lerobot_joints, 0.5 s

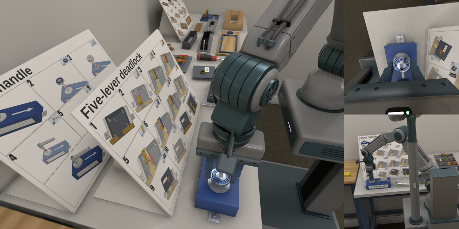R joints -49 35 7 91 -5 54 147, 389 447 81, 1 0 -100, 100 0 1, 41. Torso joints 486. Base. Camera 420 712 452, 21 -74 -64, -97 -26 -2
{"j1.pos": -49.1, "j2.pos": 34.9, "j3.pos": 6.6, "j4.pos": 90.8, "j5.pos": -5.1, "j6.pos": 54.5, "j7.pos": 147.3, "grip.pos": 37, "t1.pos": 486.2, "forward.pos": 0.0, "left.pos": 0.0, "turn_left.pos": 0.0}

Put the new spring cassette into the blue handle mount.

{"j1.pos": -49.2, "j2.pos": 35.8, "j3.pos": 6.4, "j4.pos": 91.5, "j5.pos": -5.2, "j6.pos": 52.9, "j7.pos": 147.3, "grip.pos": 28, "t1.pos": 486.2, "forward.pos": 0.0, "left.pos": 0.0, "turn_left.pos": 0.0}
